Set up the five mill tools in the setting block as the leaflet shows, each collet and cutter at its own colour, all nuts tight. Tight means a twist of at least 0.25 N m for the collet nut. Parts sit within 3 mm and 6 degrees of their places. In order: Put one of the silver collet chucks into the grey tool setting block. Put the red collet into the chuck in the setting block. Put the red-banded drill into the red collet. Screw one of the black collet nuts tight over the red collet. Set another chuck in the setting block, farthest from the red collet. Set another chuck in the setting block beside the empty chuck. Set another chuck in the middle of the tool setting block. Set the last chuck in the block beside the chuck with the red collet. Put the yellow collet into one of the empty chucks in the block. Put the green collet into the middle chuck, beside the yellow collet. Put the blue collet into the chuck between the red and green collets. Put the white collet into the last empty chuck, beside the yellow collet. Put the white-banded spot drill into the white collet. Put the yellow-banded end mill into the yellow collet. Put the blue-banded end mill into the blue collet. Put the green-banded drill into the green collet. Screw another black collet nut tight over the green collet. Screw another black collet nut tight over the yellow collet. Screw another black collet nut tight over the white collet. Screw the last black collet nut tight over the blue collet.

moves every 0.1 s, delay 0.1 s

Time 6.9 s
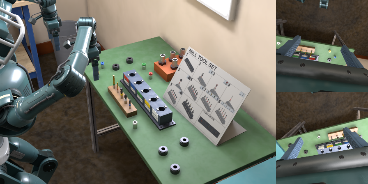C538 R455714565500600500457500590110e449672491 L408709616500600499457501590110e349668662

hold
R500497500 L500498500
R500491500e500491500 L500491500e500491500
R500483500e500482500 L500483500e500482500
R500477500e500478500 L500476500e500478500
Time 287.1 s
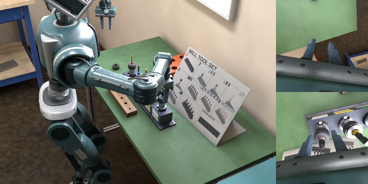C538 R532764582500600501445500584050e511697511 L459747726500600500400500509034e386709731

R500500500500494500500
R500500500500521500500
R500500500500540500500e500499500
R500500500500550500500
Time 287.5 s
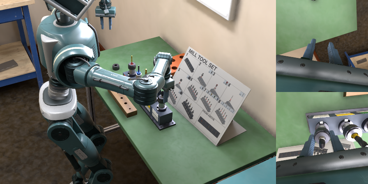C538 R533764582500600500449500586041e511698511 L459747726500600500400500509034e386709731

R500500500500554500500
R500500500500555500500e500499500
R500500500500555500500
R500500500500555500500
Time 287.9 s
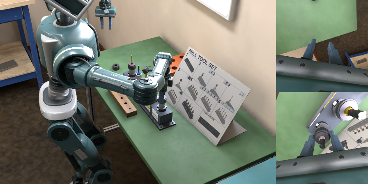C538 R533764582500600500527500596041e511698511 L459747726500600500400500509034e386709731

R500500500500555500500e500499500
R499500499500555500500
R499500499500555500500
R499500499500555500500
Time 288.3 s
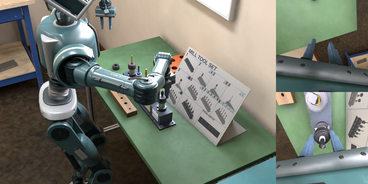C538 R533764582501600500589499545040e511698511 L459747726500600500400500509034e386709731

R499500500500555500500e500499500
R499500500500554501500
R499500500500554501500
R499500499500555500500e500498501
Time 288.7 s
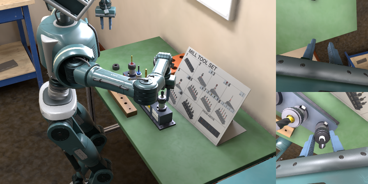C538 R533764582500600500594500466040e511698511 L459747726500600500400500509034e386709731

R499500499500555500500
R499500500500555500500
R499500500500555501500
R499500500500555501500
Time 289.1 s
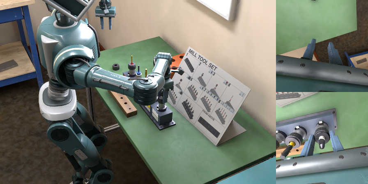C538 R533764582501600500538500407040e511698511 L459747726500600500400500509034e386710731

R499500500500555500500e500498500
R499500500500554500500
R499500500500554500500
R499500500500555501500
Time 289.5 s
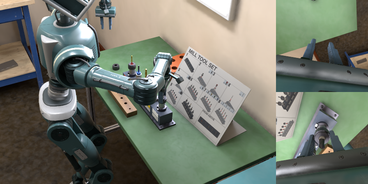C538 R533764582501600500458500409040e511698511 L459747726500600500400500509034e386710731

R499500500500555501500
R499500500500554500500e500497500
R499500500500545500500
R499500500500535500500
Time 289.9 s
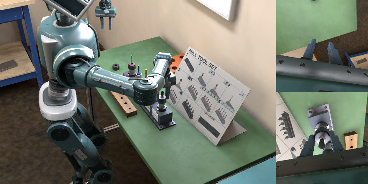C538 R533764582501600500406501467040e511698511 L459747726500600500400500509034e386710731

R499500500500520500500
R499500500500507500500
hold
hold
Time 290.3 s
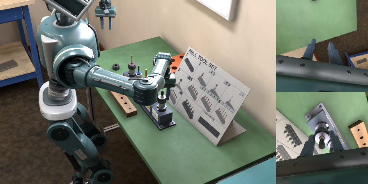C538 R533764582501600500400501492040e511698511 L459747726500600500400500509034e386709731

R499500500500486501510
R499500500500470501500
R500500500500457500500
R501500500500450500500
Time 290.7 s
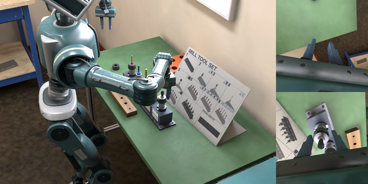C538 R532764582500600500407500463050e511698511 L459747726500600500400500509034e386709731

R501500500500447500500e500497500
R500500501500445500500
R500500501500444500500
R500500500500445500500
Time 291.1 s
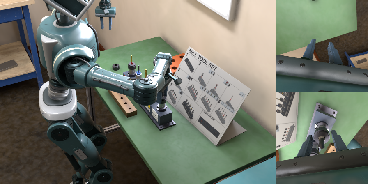C538 R532764582500600500462500407051e511698511 L459747726500600500400500509034e386709731

R500500500500446500500
R500500500500445500500e500497500
R500500500500445500500
R500499500500445500500
